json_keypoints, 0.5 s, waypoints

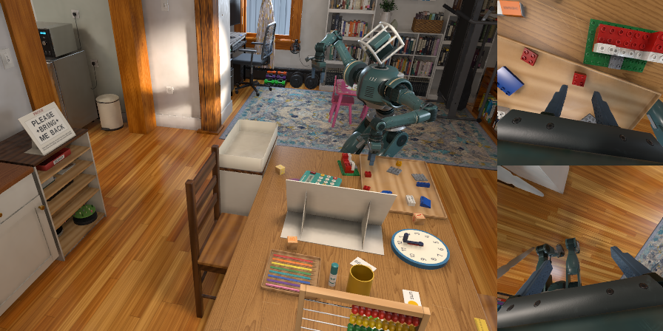R 320 -266 1055, 0 0 -100, 0 -100 0, 110. L 413 523 839, 0 0 -100, -45 -90 0, 46. Base. Camera 1613 1900 1768, -30 -82 -49, -94 34 1
{"right": {"points": [320.4, -265.9, 1174.5, 320.4, -200.9, 1054.6, 320.4, -330.9, 1054.5]}, "left": {"points": [413.2, 523.1, 959.2, 398.2, 493.0, 839.3, 427.8, 552.5, 839.1]}, "base": [0.0, 0.0, 0.000]}

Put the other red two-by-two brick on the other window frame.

{"right": {"points": [320.5, -266.0, 1174.4, 320.5, -201.0, 1054.4, 320.5, -331.0, 1054.3]}, "left": {"points": [414.5, 523.3, 886.3, 398.6, 494.1, 766.3, 429.2, 553.1, 766.3]}, "base": [0.2, 0.1, 0.000]}
